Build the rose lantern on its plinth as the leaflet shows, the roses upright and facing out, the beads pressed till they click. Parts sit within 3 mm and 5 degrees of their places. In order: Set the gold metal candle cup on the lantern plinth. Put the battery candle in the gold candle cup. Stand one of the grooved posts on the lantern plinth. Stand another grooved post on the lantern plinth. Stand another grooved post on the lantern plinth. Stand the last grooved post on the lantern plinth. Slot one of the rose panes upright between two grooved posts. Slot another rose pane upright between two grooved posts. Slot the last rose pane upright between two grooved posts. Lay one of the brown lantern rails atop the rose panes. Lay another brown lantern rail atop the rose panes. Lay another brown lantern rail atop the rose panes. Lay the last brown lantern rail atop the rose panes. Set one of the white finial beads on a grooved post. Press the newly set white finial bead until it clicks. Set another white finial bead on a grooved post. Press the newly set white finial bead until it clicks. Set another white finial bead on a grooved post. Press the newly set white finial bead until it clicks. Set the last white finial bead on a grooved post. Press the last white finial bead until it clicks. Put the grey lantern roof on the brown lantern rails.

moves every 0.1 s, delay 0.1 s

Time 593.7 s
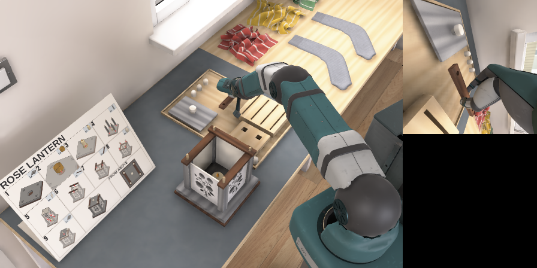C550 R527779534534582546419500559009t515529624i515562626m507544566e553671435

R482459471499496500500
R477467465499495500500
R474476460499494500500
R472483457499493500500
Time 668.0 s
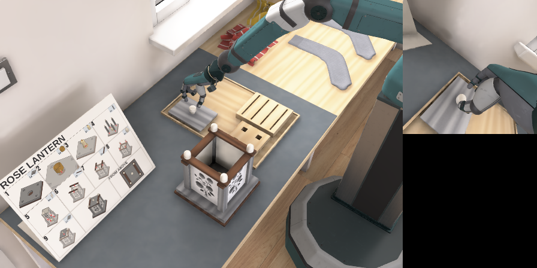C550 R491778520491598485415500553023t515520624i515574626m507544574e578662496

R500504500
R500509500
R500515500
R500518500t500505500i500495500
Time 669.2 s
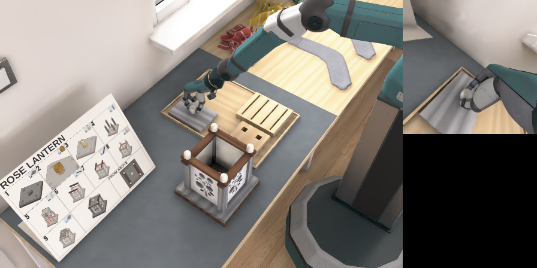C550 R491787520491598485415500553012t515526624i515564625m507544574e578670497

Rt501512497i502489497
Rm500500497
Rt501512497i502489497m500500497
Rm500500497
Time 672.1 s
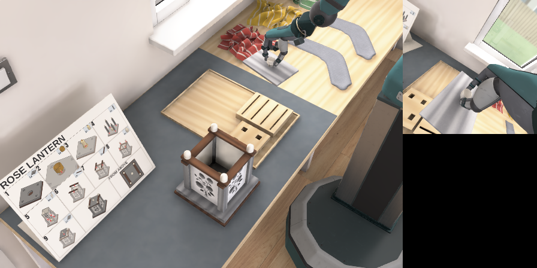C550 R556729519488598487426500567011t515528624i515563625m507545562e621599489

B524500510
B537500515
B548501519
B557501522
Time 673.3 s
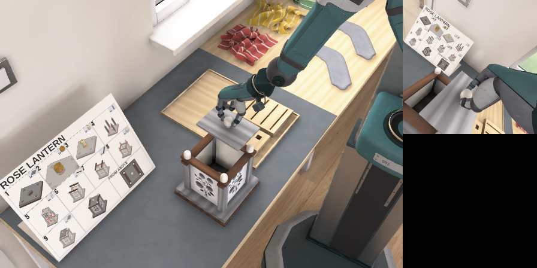C550 R517729449491599486416500554011t515528624i515563625m507545562e585599429

B515500504
R501499502
hold
hold
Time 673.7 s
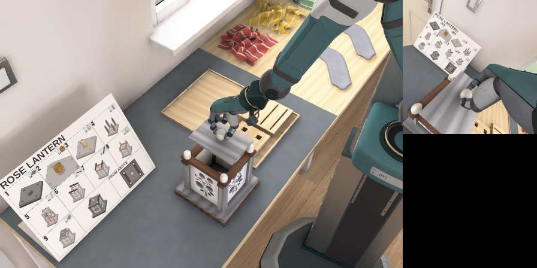C550 R514729443491598485415500553011t515528624i515563625m507545562e583599426

hold
hold
hold
R500500500
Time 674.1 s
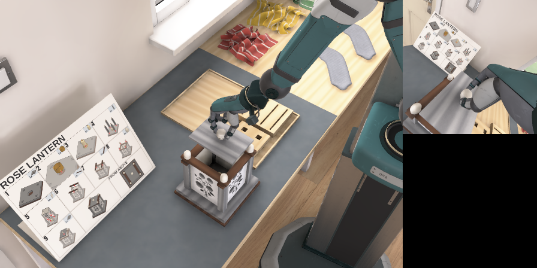C550 R514729443491598485415500553011t515528624i515563625m507545562e583599426

R499503499
R498506497
R497512496500499500500
R497516496
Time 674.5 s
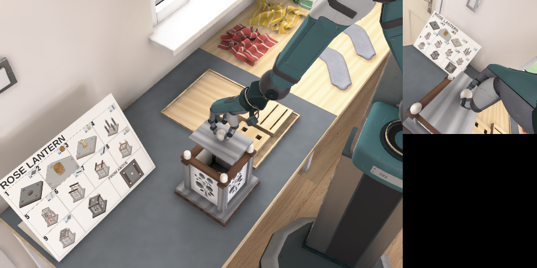C550 R513731443491598485415500553011t515528624i515563625m507545562e581601426

R498515497
R499510499500500501500
R501505499
hold
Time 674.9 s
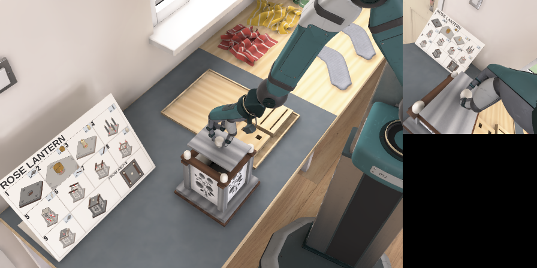C550 R513736442490598485415499552011t515528624i515563625m507545562e576604427

R500500500
hold
R500500500
R500502499
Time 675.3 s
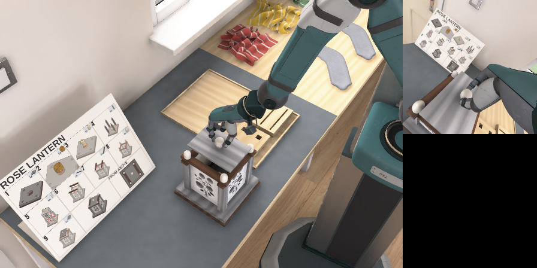C550 R513736442490598485415499552011t515528624i515563625m507545562e576604427

R499504499500500499500
R499506500
R500507500
R500508500500500500500
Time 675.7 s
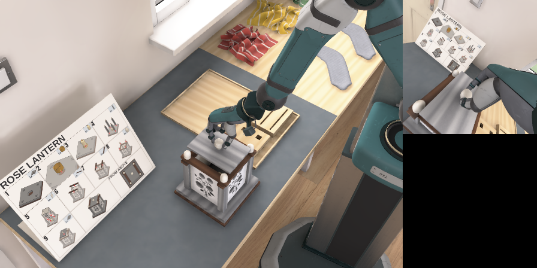C550 R512738442491598485415500552011t515528624i515563625m507545562e574606428

R500508499
R500510500
R500511500
R500510500
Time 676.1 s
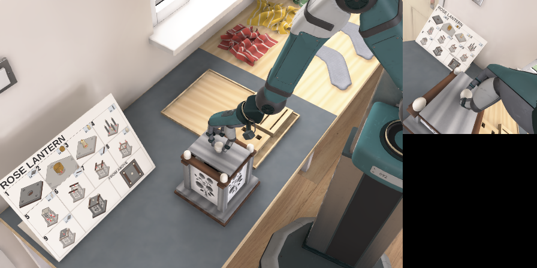C550 R512742442491598485415500552011t515528624i515563625m507545562e571609429

R500508500
Rt500510497
hold
hold
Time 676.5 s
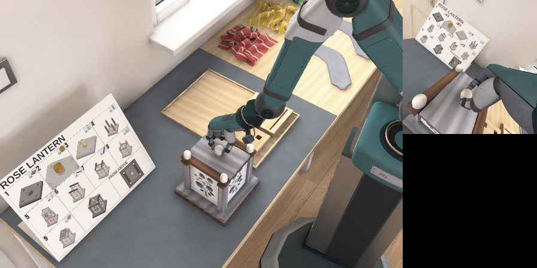C550 R512745442491598485415500552012t515528624i515563625m507545562e569610429

R500501500t500508498i501493498
Rt500503500i500498500
Rt500499500i500501500
Rt500497500i500503500
Rt500495500i500505500
Rt500494500i500508500m500499505
Rt500497500i500506500m500498507
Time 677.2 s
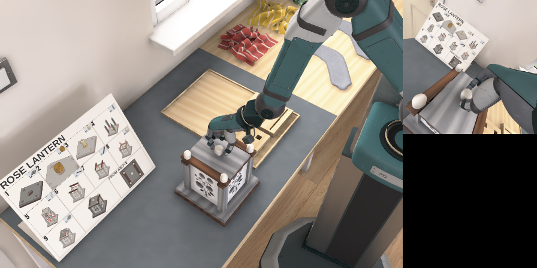C550 R512745442491598485415500552019t515523624i515569626m507545564e569610430

Ri500503500m499499508
Rm499500506
Rm500500505
Rm500500502
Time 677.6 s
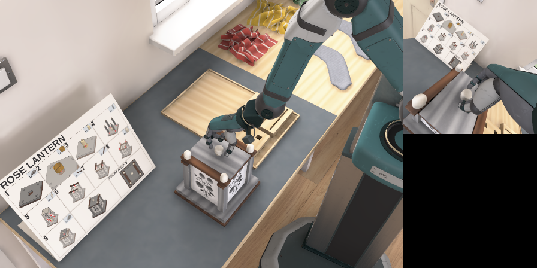C550 R512745442491598485415500552022t515521624i515572626m506543572e569610430

Rm500500502
hold
R500499500
R500495500
R500489500
R500478500
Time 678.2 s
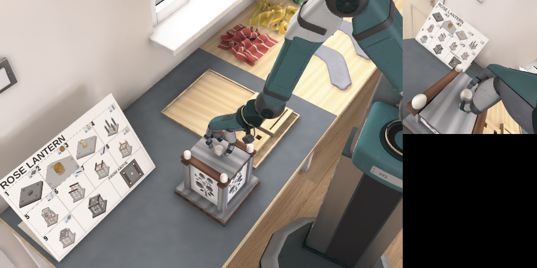C550 R512744442491598485415500552021t515521624i515572626m506543574e571609429

R500469500t500494501i500506500
R500460500t500483501i500517500
R501455499t500484500
R501457499
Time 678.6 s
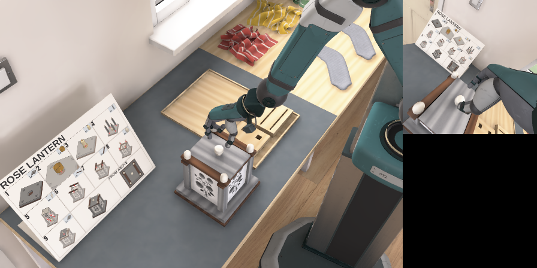C550 R512730442491598485415500552037t515511625i515583626m506543574e584599425

R500463500
R499474500
R499484500
R500493500
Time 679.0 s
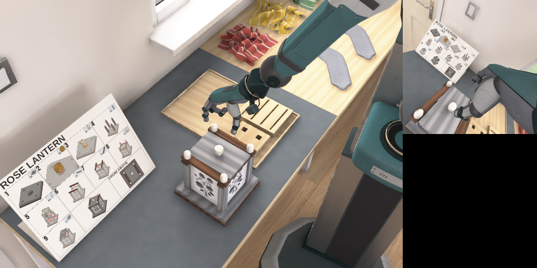C550 R513717442491598485415500552047t515504624i515589626m506543574e594594422

hold
R500500500
hold
hold
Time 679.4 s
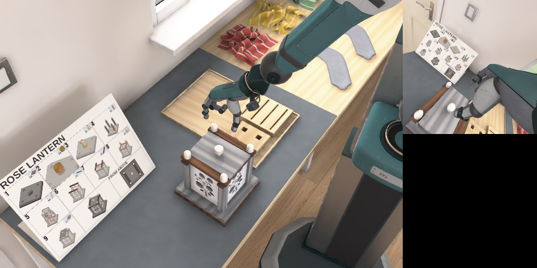C550 R513715442491598485415500552047t515504624i515589626m506543574e594594421

hold
hold
hold
hold
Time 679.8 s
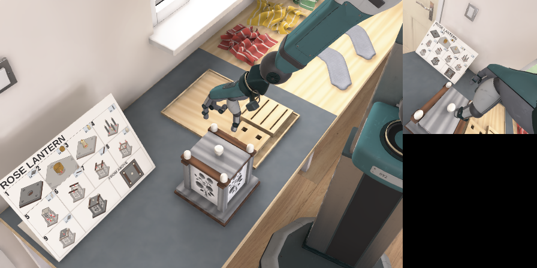C550 R513715442491598485415500552047t515504624i515589626m506543574e594594421

hold
hold
hold
hold
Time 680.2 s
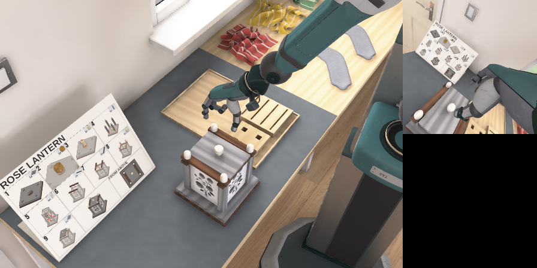C550 R512715442491598485415500552047t515504624i515589626m506543574e594594421

done
